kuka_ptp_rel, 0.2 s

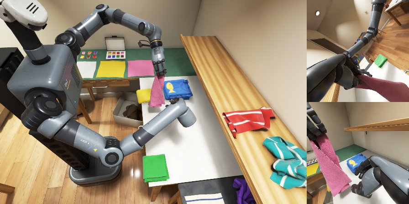R joints 43 30 -19 80 88 -78 7, 618 -56 1044, -47 55 -69, 77 63 -2, 26, tips 17 25 123, 25 68 124, 6 68 125, -14 68 121. L joints 89 73 -72 107 136 -47 -60, 563 52 1191, 26 -27 -93, 14 96 -24, 0, tips 13 -40 123, 24 -48 124, 6 -51 125, -13 -48 121. Torso joints 721. Base. Camera 402 -578 1721, 14 62 -77, 99 -16 5

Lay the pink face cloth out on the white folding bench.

R: PTP_REL {A1 7.13, A2 -3.50, A3 -1.57, A4 -11.10, A5 2.78, A6 -4.72, A7 -4.31}
R: GRIP(26.4)
